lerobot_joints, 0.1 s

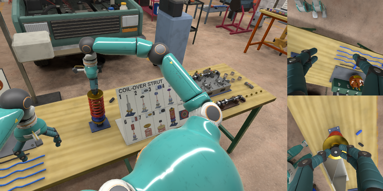R joints 143 37 -104 61 128 -90 81, 572 -37 273, 0 0 -100, 83 -56 0, 20, tips 0 -19 145, 12 17 146, -12 19 147. L joints 124 93 -75 115 -66 100 137, 419 291 263, 2 0 -100, 9 100 0, 92, tips 0 55 146, 12 -53 147, -12 -54 147. Torso joints 413. Base. Camera -79 326 850, 51 -57 -64, -71 -70 6
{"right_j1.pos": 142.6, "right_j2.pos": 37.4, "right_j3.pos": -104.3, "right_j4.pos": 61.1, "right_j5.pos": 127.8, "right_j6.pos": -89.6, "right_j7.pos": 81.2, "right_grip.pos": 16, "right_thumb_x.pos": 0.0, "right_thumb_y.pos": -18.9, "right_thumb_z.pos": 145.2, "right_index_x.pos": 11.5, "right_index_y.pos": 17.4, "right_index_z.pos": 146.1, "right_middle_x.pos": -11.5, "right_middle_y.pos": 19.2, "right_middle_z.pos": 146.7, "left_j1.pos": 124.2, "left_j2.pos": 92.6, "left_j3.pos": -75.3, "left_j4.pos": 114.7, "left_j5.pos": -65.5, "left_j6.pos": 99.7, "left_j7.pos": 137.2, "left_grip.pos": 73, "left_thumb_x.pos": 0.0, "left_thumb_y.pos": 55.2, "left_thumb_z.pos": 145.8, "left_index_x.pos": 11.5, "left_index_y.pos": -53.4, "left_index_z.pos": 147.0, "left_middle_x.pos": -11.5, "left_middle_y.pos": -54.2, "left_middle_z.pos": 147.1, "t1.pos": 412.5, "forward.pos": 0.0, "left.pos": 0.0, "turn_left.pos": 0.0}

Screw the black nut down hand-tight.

{"right_j1.pos": 144.2, "right_j2.pos": 37.0, "right_j3.pos": -107.7, "right_j4.pos": 61.0, "right_j5.pos": 130.7, "right_j6.pos": -87.9, "right_j7.pos": 107.6, "right_grip.pos": 4, "right_thumb_x.pos": 0.0, "right_thumb_y.pos": -4.0, "right_thumb_z.pos": 139.3, "right_index_x.pos": 11.5, "right_index_y.pos": 7.2, "right_index_z.pos": 142.1, "right_middle_x.pos": -11.5, "right_middle_y.pos": 5.2, "right_middle_z.pos": 141.7, "left_j1.pos": 124.2, "left_j2.pos": 92.6, "left_j3.pos": -75.3, "left_j4.pos": 114.8, "left_j5.pos": -65.5, "left_j6.pos": 99.6, "left_j7.pos": 137.2, "left_grip.pos": 73, "left_thumb_x.pos": 0.0, "left_thumb_y.pos": 55.4, "left_thumb_z.pos": 145.8, "left_index_x.pos": 11.5, "left_index_y.pos": -54.6, "left_index_z.pos": 146.9, "left_middle_x.pos": -11.5, "left_middle_y.pos": -54.5, "left_middle_z.pos": 147.1, "t1.pos": 412.5, "forward.pos": -0.2, "left.pos": -0.1, "turn_left.pos": 0.0}
